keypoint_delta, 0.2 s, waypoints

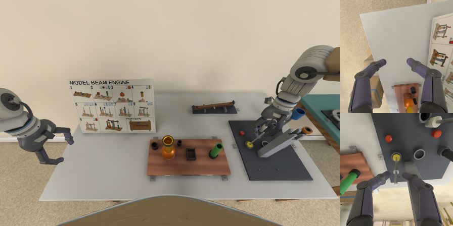R 394 481 263, -4 97 -23, 99 0 -16, 25, tips 0 -21 146, 0 20 147. L -373 433 172, 0 100 0, 8 0 100, 47, tips 0 32 146, 0 -31 147. Base. Head 0 52. Camera 1385, 0 79 62, 100 0 0

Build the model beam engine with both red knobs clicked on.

R500510500504500500495500501t500500500i500500501 L500500500500500500500500500t500500500i500499500 B500500500 E499500
